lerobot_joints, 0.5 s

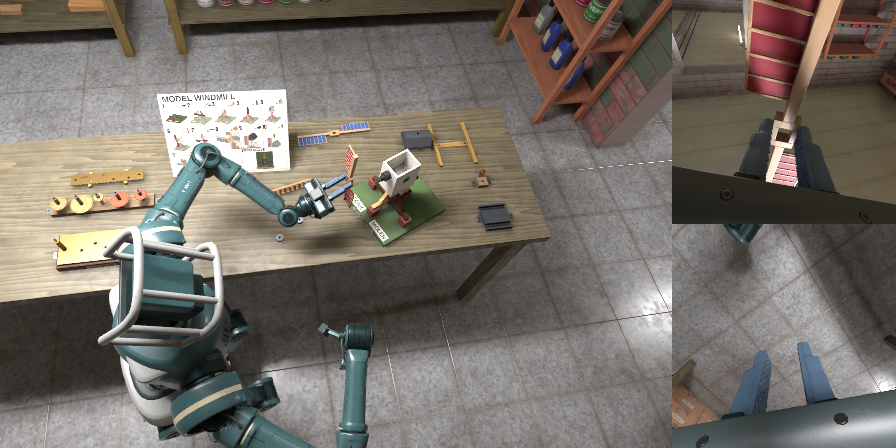R joints 92 57 -81 116 -85 99 -81, 404 -236 168, -1 0 -100, 65 76 -1, 28. L joints 83 49 -107 103 135 69 -62, 630 223 255, 93 -2 37, -2 99 11, 23. Torso joints 346. Base. Camera 159 -419 1472, 27 38 -88, 88 -46 7
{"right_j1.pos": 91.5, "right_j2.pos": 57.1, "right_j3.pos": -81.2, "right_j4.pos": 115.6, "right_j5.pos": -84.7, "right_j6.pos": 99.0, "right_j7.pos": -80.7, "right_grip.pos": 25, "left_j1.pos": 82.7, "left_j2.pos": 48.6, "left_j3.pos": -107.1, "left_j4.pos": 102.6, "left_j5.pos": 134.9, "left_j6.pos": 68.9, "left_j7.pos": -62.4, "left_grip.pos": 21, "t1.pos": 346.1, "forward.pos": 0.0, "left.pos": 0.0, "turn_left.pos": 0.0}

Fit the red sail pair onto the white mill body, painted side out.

{"right_j1.pos": 91.6, "right_j2.pos": 57.1, "right_j3.pos": -81.2, "right_j4.pos": 115.5, "right_j5.pos": -84.6, "right_j6.pos": 99.1, "right_j7.pos": -80.7, "right_grip.pos": 25, "left_j1.pos": 81.0, "left_j2.pos": 34.9, "left_j3.pos": -103.5, "left_j4.pos": 91.0, "left_j5.pos": 143.6, "left_j6.pos": 73.7, "left_j7.pos": -62.5, "left_grip.pos": 1, "t1.pos": 344.9, "forward.pos": 0.2, "left.pos": -0.1, "turn_left.pos": 0.0}
